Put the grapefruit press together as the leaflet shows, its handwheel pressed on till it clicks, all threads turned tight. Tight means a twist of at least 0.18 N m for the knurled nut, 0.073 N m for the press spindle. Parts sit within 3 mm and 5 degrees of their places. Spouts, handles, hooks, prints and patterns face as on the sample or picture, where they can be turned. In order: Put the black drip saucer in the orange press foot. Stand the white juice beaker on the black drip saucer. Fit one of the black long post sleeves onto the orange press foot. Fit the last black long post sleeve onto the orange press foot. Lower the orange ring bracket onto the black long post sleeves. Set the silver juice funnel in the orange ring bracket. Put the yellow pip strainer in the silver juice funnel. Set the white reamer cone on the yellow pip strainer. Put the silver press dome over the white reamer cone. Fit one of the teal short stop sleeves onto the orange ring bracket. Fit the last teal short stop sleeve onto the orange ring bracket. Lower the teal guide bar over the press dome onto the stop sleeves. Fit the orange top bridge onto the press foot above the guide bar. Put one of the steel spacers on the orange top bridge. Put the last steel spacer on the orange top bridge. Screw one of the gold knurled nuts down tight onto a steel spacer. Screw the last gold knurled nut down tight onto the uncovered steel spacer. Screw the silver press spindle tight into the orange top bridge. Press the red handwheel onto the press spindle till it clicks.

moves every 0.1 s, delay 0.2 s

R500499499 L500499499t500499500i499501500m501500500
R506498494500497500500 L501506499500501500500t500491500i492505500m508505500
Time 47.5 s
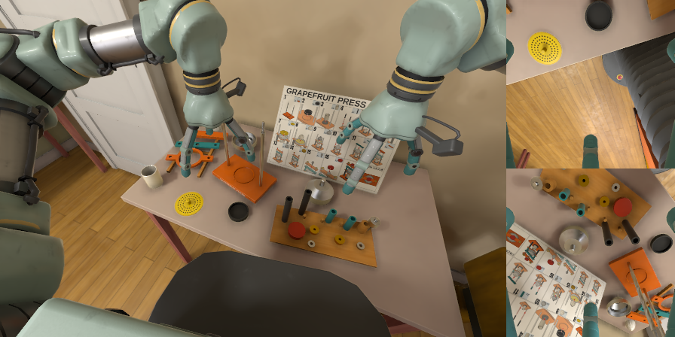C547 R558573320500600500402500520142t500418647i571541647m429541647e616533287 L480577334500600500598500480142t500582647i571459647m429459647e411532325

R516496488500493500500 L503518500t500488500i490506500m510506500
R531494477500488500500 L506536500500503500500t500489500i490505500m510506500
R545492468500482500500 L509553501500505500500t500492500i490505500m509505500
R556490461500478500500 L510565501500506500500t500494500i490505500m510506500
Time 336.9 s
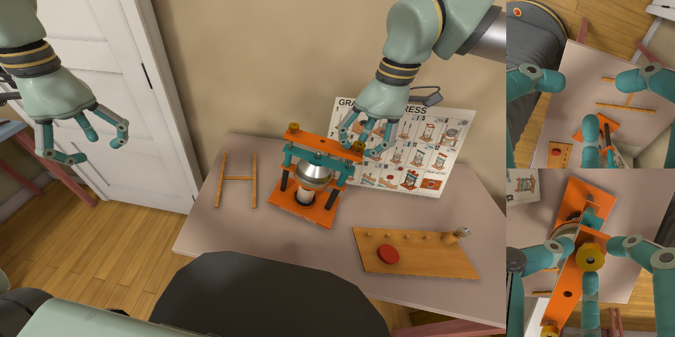C547 R563576339500600500452500412036t500474646i522513646m478513647e612525289 L426565323500600500437500578049t500533633i528484634m472484634e371531286

R501498499501425500500
R500499499501425500500
R500499498501425500500
R501499498500425501500
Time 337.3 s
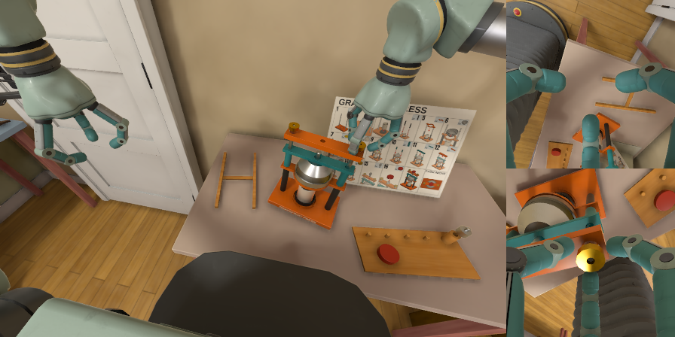C547 R563575339500600500536500407036t500474646i522513646m478513647e611522288 L426565323500600500437500578049t500533633i528484634m472484634e371531286

R501499498500425501500
R501498499500425500500
R501499499501425500500
R501499499501425500500
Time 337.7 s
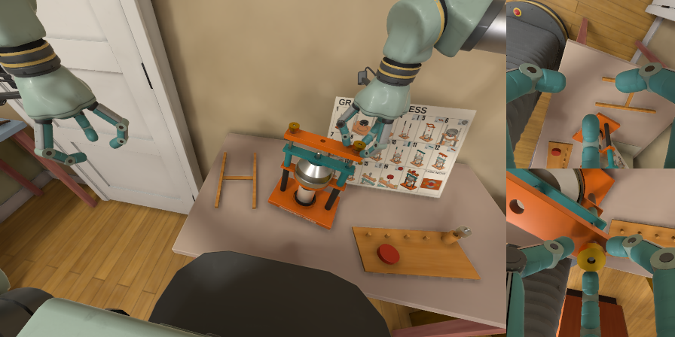C547 R563575339500600499595500468036t500474646i522513646m478513647e611519287 L426565323500600500437500578049t500533633i528484634m472484634e371531286

R501499498500424501500
R501498498500425500500
R501499499500425500500
R501499499500425500500
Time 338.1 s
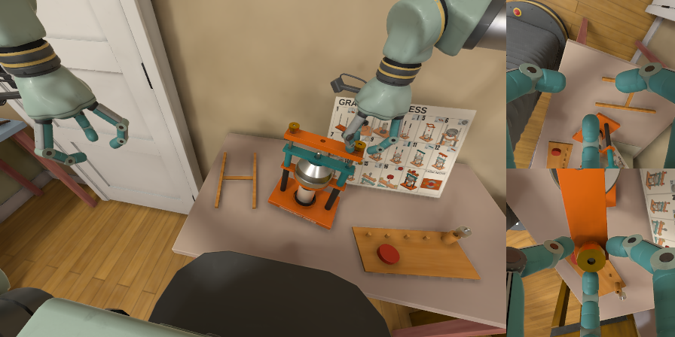C547 R563575339500600500585500552036t500474646i522513646m478513647e610517286 L426565323500600500437500578049t500533633i528484634m472484634e371531286

R501499499500428501500
R501499499500449501500
R500499498500472500500
hold
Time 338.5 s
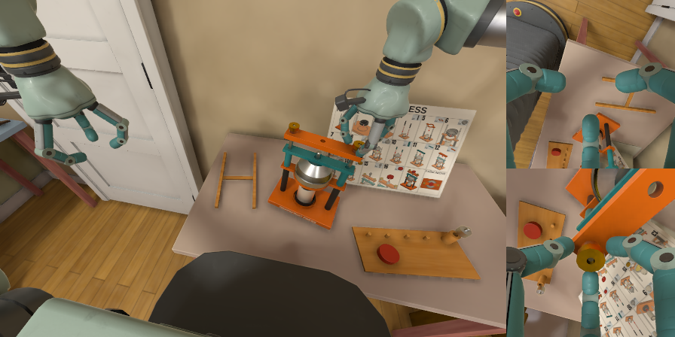C547 R563575339500600499517501599036t500474646i522513646m478513647e609515286 L426565323500600500437500578049t500533633i528484634m472484634e371531286

hold
R501499499
hold
Rt500504500i496498500m505497500
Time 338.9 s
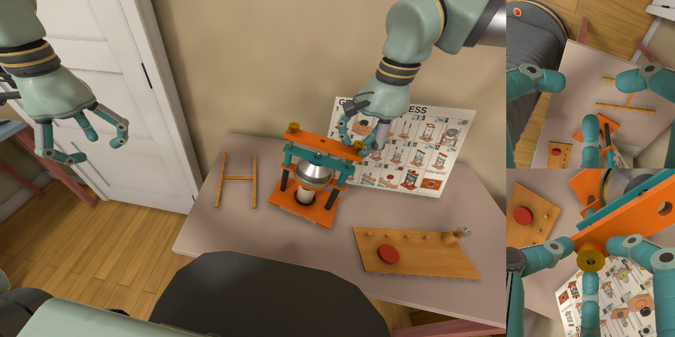C547 R563575339500600499502501600036t500474646i522513646m478513647e609514286 L426565323500600500437500578049t500533633i528484634m472484634e371531286

hold
R501499498500501501500t500504500i496498500
Rt500501500i498499499m503499499
R501499498500514500500t500505498i494496497m507496496
R500499498500536500500t500509496i488493494m513493493
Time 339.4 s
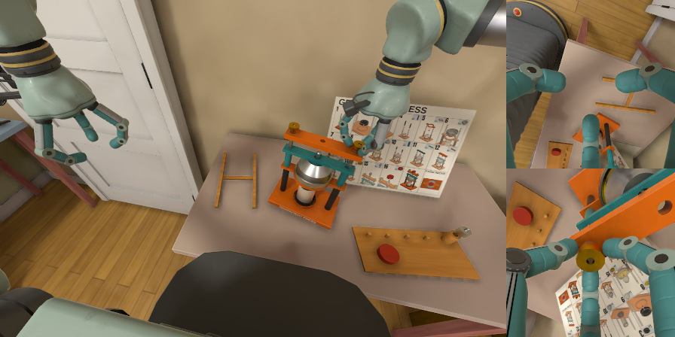C547 R563575339500600499503501600027t500478646i519511647m482510647e609515286 L426565323500600500437500578049t500533633i528484634m472484634e371531286

R500499498500557500500t500512495i485491492m516490491
R500498498500570500500t500508497i487494494m513492494
R500498498500574500500t500508497i487494494m514491493
R500498498500575500500t500509496i486493493m515490492
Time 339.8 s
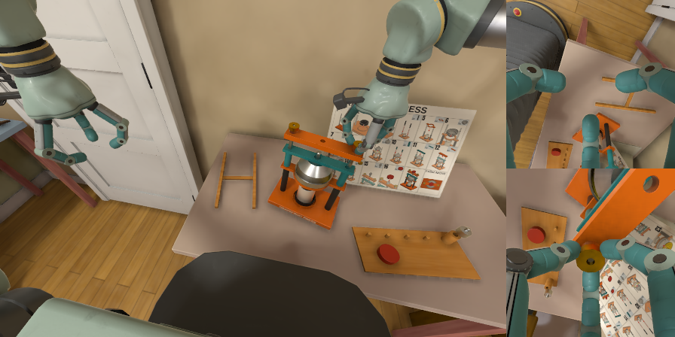C547 R563576339500600499543501590022t500481645i517509645m484510646e610515286 L426565323500600500437500578049t500533633i528484634m472484634e371531286

R500498498500575500500
R500498498500575500500m515491492
R500498498500575500500
R500498498500575499500e501511505
